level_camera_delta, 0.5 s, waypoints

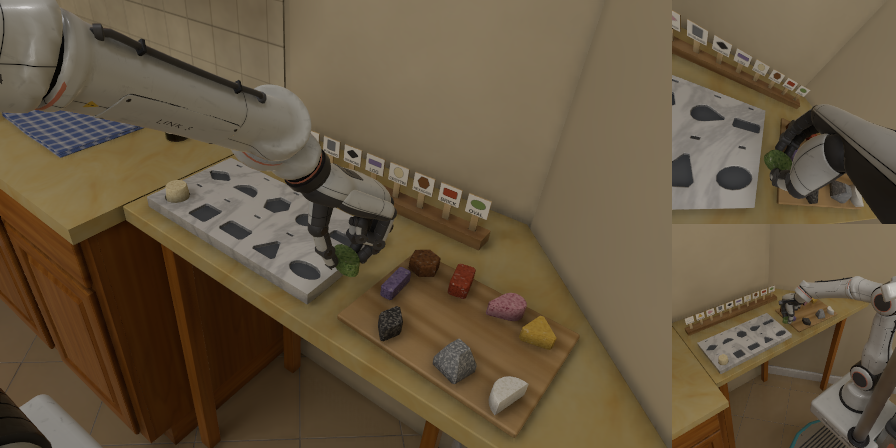R 37 522 643, 1 100 -1, 86 -1 51, 31, tips 22 41 177, 33 93 178, 9 93 178, -14 60 82, -31 59 74. Base. Camera 604, 2 58 81, 100 -4 0

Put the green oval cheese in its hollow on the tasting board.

R437512521500463502485t500508498i500497500m500495499r500500500l501500500 B500500500
